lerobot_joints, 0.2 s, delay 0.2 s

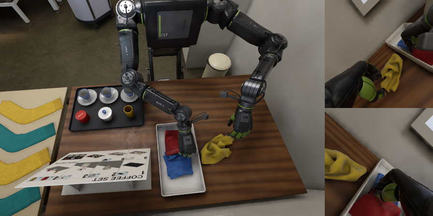R joints 63 4 -70 60 23 -60 55, 654 24 41, 14 2 -99, 98 10 14, 0, tips 15 40 126, 23 51 126, 3 50 125, -13 47 122, -28 49 109. L joints 76 49 -78 93 59 -61 39, 585 227 124, -1 0 -100, -98 17 1, 31, tips 15 -24 124, 21 -70 125, 4 -70 125, -13 -70 122, -27 -72 109. Torso joints 390. Base. Camera 776 -124 802, -44 5 -90, 9 100 1
{"right_j1.pos": 62.7, "right_j2.pos": 4.3, "right_j3.pos": -69.9, "right_j4.pos": 60.5, "right_j5.pos": 22.8, "right_j6.pos": -60.3, "right_j7.pos": 54.6, "right_grip.pos": 0, "right_thumb_x.pos": 15.2, "right_thumb_y.pos": 40.0, "right_thumb_z.pos": 125.5, "right_index_x.pos": 23.4, "right_index_y.pos": 50.7, "right_index_z.pos": 125.8, "right_middle_x.pos": 3.2, "right_middle_y.pos": 49.5, "right_middle_z.pos": 125.4, "right_ring_x.pos": -12.6, "right_ring_y.pos": 47.3, "right_ring_z.pos": 122.0, "right_little_x.pos": -27.9, "right_little_y.pos": 48.6, "right_little_z.pos": 109.3, "left_j1.pos": 76.1, "left_j2.pos": 49.0, "left_j3.pos": -78.5, "left_j4.pos": 93.5, "left_j5.pos": 59.0, "left_j6.pos": -61.5, "left_j7.pos": 38.8, "left_grip.pos": 32, "left_thumb_x.pos": 14.9, "left_thumb_y.pos": -24.1, "left_thumb_z.pos": 124.3, "left_index_x.pos": 20.9, "left_index_y.pos": -69.6, "left_index_z.pos": 125.3, "left_middle_x.pos": 4.2, "left_middle_y.pos": -69.7, "left_middle_z.pos": 125.1, "left_ring_x.pos": -12.7, "left_ring_y.pos": -70.5, "left_ring_z.pos": 121.6, "left_little_x.pos": -27.2, "left_little_y.pos": -72.3, "left_little_z.pos": 109.3, "t1.pos": 390.0, "forward.pos": 0.0, "left.pos": 0.0, "turn_left.pos": 0.0}

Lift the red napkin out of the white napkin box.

{"right_j1.pos": 63.7, "right_j2.pos": 5.3, "right_j3.pos": -68.9, "right_j4.pos": 63.5, "right_j5.pos": 23.6, "right_j6.pos": -63.2, "right_j7.pos": 54.2, "right_grip.pos": 0, "right_thumb_x.pos": 16.8, "right_thumb_y.pos": 62.1, "right_thumb_z.pos": 117.1, "right_index_x.pos": 20.3, "right_index_y.pos": 39.2, "right_index_z.pos": 121.2, "right_middle_x.pos": 4.0, "right_middle_y.pos": 44.8, "right_middle_z.pos": 123.0, "right_ring_x.pos": -12.6, "right_ring_y.pos": 47.7, "right_ring_z.pos": 122.0, "right_little_x.pos": -27.8, "right_little_y.pos": 49.4, "right_little_z.pos": 109.3, "left_j1.pos": 76.1, "left_j2.pos": 49.0, "left_j3.pos": -78.5, "left_j4.pos": 93.5, "left_j5.pos": 59.0, "left_j6.pos": -61.5, "left_j7.pos": 38.8, "left_grip.pos": 32, "left_thumb_x.pos": 15.2, "left_thumb_y.pos": -24.8, "left_thumb_z.pos": 124.1, "left_index_x.pos": 21.2, "left_index_y.pos": -70.2, "left_index_z.pos": 125.3, "left_middle_x.pos": 4.2, "left_middle_y.pos": -69.6, "left_middle_z.pos": 125.1, "left_ring_x.pos": -12.8, "left_ring_y.pos": -71.1, "left_ring_z.pos": 121.7, "left_little_x.pos": -27.0, "left_little_y.pos": -72.1, "left_little_z.pos": 109.3, "t1.pos": 390.0, "forward.pos": 0.0, "left.pos": 0.0, "turn_left.pos": 0.0}
